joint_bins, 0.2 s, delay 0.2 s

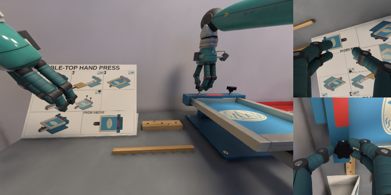R joints 90 50 -59 61 -95 98 30, 602 -260 996, 0 1 -100, -100 2 0, 24, tips 0 -21 145, 12 19 146, -12 22 146. L joints 65 71 -42 135 68 -87 -37, 432 192 996, 46 -11 -88, 36 93 7, 34, tips 0 26 145, 12 -25 146, -12 -25 146. Torso joints 473. Base. Camera 202 -6 1070, 96 -5 -29, -5 -100 0

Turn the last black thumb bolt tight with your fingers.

128 127 129 127 126 129 216 19 128 128 128 128 128 128 128 128 128 128 128 128 128 128 128 128 69 128 128 128 128 128 128 128 128 128 128 128 128 128
